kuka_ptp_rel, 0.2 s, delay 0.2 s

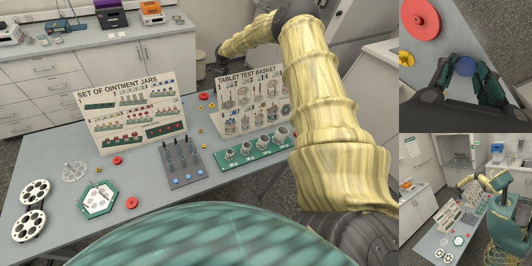R joints 107 26 19 60 -34 -52 -35, 929 -447 908, 0 -1 -100, 62 -79 1, 44. Torso joints 759. Base. Head -20 51. Camera 122 -27 1602, 59 -21 -78, -34 -94 0

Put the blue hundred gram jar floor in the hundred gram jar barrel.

PTP_REL {A1 3.67, A2 1.00, A3 -0.77, A4 3.03, A5 -0.57, A6 -0.97, A7 1.20}
GRIP(34.4)
